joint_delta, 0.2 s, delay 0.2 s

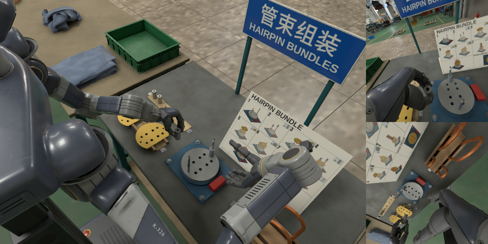R joints 72 73 -72 76 104 -103 99, 448 -313 307, -1 95 -31, -7 -31 -95, 96, tips 15 -12 123, 21 106 124, 4 106 125, -13 107 122, -28 104 102. L joints 6 30 -66 108 -8 -94 86, 429 -60 207, 13 -34 -93, -96 -30 -2, 15, tips 15 -32 124, 24 -62 125, 6 -63 126, -11 -43 56, -22 -42 51. Torso joints 736. Base. Camera 71 -527 942, 42 50 -76, 77 -63 1

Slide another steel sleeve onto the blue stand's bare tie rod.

R500500500502500500502500 L314587547397526469592485t502486496i499506498m499506497r500500500l501501500 B500500500
